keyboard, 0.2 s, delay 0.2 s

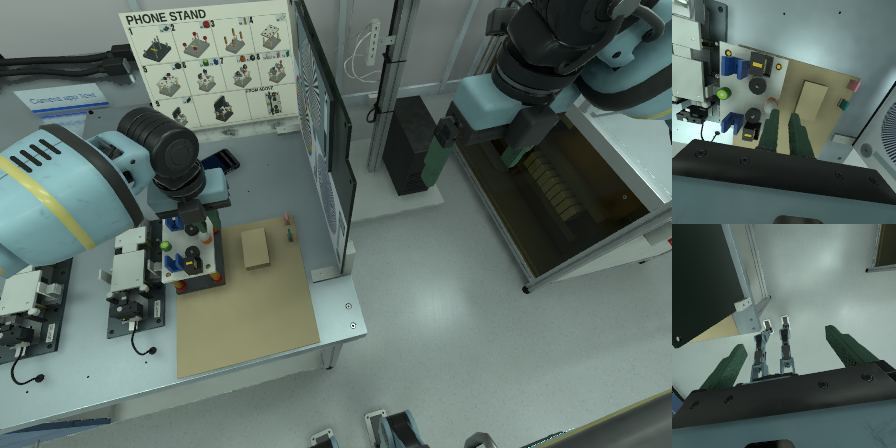R 188 307 266, 0 100 0, 95 0 30, 110. L -215 513 288, 0 100 0, 96 1 26, 15. Base. Camera 655, 3 87 50, 100 -4 0

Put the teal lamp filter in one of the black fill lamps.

L> d50 f8 w16 q2
